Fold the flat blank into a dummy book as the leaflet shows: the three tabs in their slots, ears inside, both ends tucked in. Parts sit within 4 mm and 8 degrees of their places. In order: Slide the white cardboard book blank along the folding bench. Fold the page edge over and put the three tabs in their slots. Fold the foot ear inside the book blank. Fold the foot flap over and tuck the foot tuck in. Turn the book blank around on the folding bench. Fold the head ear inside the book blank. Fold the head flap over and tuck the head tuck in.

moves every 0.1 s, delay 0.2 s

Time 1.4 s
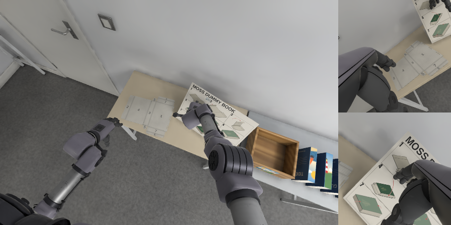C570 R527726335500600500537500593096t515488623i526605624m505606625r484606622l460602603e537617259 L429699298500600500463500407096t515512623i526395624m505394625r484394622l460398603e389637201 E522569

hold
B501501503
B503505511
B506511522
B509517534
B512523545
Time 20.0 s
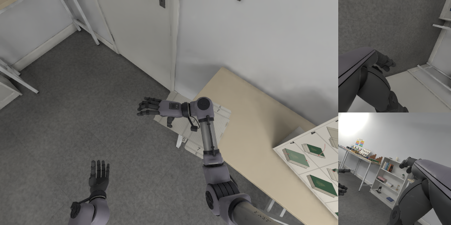C570 R480675308435574483424438517096t516462607i529632605m505634605r481633601l455625582e540651235 L411703264486488598528404493096t515512623i526395624m505394625r484394622l460398603e426637150 E492569

R500500500
Rt504503503i500501499
Rt533526511i500504498m500504501r500501500
Rt561563504i501507496m500510501r500503500l500500501
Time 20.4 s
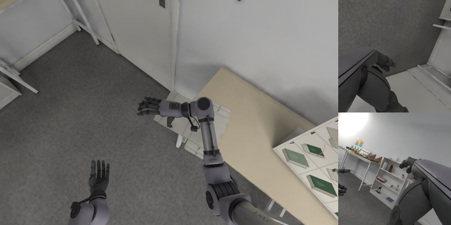C570 R480675308435574483424437517096t516462607i529632605m505634605r481633601l455625582e540651235 L411703264486488598528404493096t515512623i526395624m505394625r484394622l460398603e425637150 E492569

Rt559598483i501507496m500517498r499508498l500499502
Rt517612461i501507494m500518492r499509497
Rt481585463m500508497r499508497l500498502
Rt475543480r500503499l500498502
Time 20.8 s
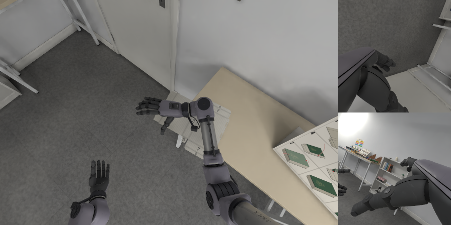C570 R480675308435574483424438517091t584538605i530640600m505649604r480639600l455625582e540651235 L411703264486488598528404493096t515512623i526395624m505394625r484394622l460398603e425637150 E492569

Rt487511496i500497504m500497504
Rt496493507i497478520m500480516r501492507l500499501
Rt492479513i494445531m500427521r505454522l504480513
Rt481466512i491416523m500398488r508411505l513440511
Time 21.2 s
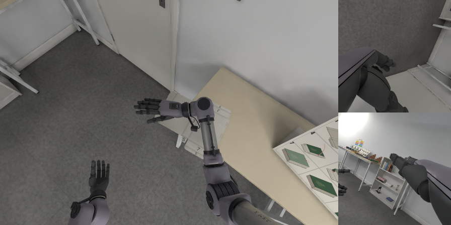C570 R480675308435574483424438517032t562600577i530641599m505652603r480644598l456620588e540651235 L411703264486488598528404493096t515512623i526395624m505394625r484394622l460398603e425637150 E492569

Rt468458502i493427508m500416459r507410466l516422480
Rt468463493m500462456r504443450l511443460
Rt480478493i499485496r501483464l504477465
Rt490489496i500497499m500498493
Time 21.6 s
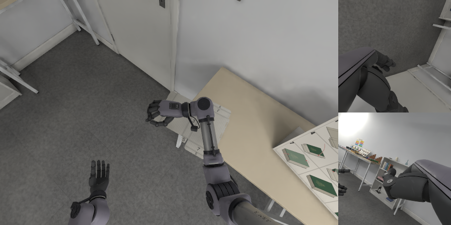C570 R480675308435574483424438517000t537562588i521556627m505546590r489546591l472547588e540651235 L411703264486488598528404493096t515512623i526395624m505394625r484394622l460398603e425637150 E492569

Rt492497494i500504502m500500495r500500494l500499494
Rt495499496i500499500m500500496l500500495
Rt499499497i500499500 Lr501508501l500501501
Rt499499498 Lr503538496l504520506
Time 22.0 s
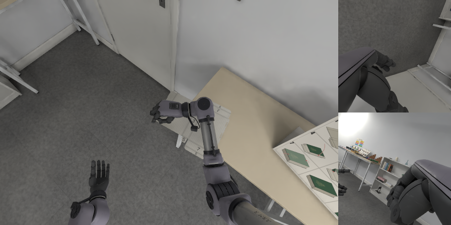C570 R480675308435574483424438517000t523545583i520548625m505543576r489540568l473538562e540651235 L411703264486488598528404493096t515512623i526395624m505394625r484394622l460398603e425637150 E492569

Rt499500499 Lr505562470l511551497
Lr504554450l512561470
Lr502528454l508541452
Lr500505473l502515463
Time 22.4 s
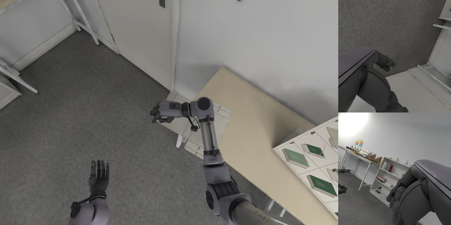C570 R480675308435574483424438517000t521544580i520546624m505544574r489540566l473538560e540651235 L411703264486488598528404493096t515512623i526395624m505394625r488447606l468436607e425637150 E492569

hold
Lr500499495l500500495
Ll500499496 B501496497
B503486488
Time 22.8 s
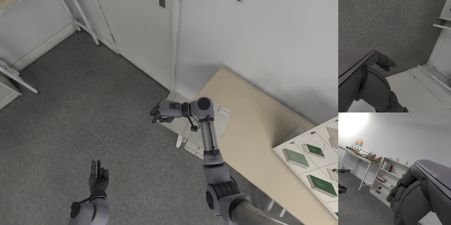C570 R480675308435574483424438517000t521544580i520546624m505544574r489540566l473538560e540651235 L411703264486488598528404493096t515512623i526395624m505394625r489460568l473464563e425637150 E492569

B505472475
B507458463
B509447454
B510442449
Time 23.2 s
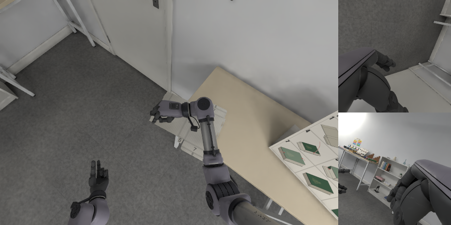C570 R479675308435574483424437517000t521544580i520546624m505544574r489540566l473538560e544651235 L410703264486488598529404493096t515512623i526395624m505394625r489460566l473463559e428637153 E492569

B511439446
B510443449
B508451457
B507461466
